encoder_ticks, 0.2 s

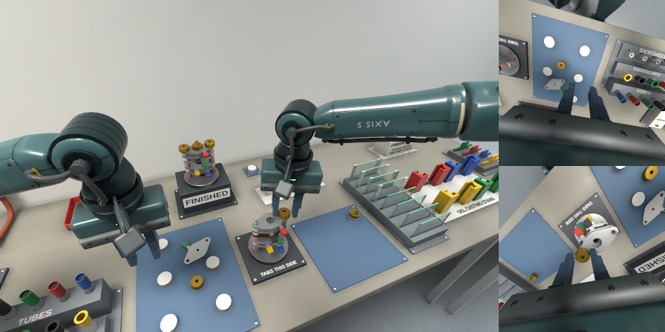R joints 105 24 -111 95 -77 75 71, 464 -80 122, -1 1 -100, 7 100 1, 31. L joints 82 51 -75 130 -89 100 99, 339 172 157, 1 0 -100, -35 94 0, 26. Torso joints 367. Base. Head 0 37. Camera 116 -1 505, 80 0 -60, -1 -100 0
3241,2326,788,3131,1172,2896,2854,31,2976,2626,1197,3528,1035,3186,3176,26,367,0,0,2048,2045,2469

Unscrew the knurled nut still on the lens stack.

3257,2317,765,3125,1193,2883,3192,31,2976,2626,1197,3527,1034,3186,3176,26,367,0,0,2048,2045,2469
